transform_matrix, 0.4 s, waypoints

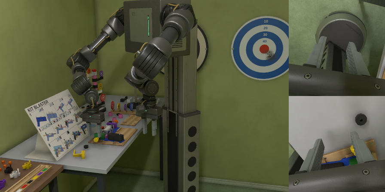R 373 -100 86, -1 0 -100, 55 -83 0, 49. L 249 250 181, 0 0 -100, 42 -91 0, 37. Base. Camera 992 1447 716, -50 -83 -25, -85 52 -3
right matrix: 0.834 0.552 -0.007 0.373 0.552 -0.834 0.001 -0.100 -0.005 -0.005 -1.000 0.086; gripper: 0.049
left matrix: 0.906 0.422 -0.004 0.249 0.422 -0.906 0.003 0.250 -0.002 -0.004 -1.000 0.181; gripper: 0.037
base: 0.000 0.000 0.000

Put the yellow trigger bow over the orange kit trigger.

right matrix: 0.997 -0.078 0.001 0.431 -0.078 -0.997 0.001 -0.062 0.001 -0.001 -1.000 0.087
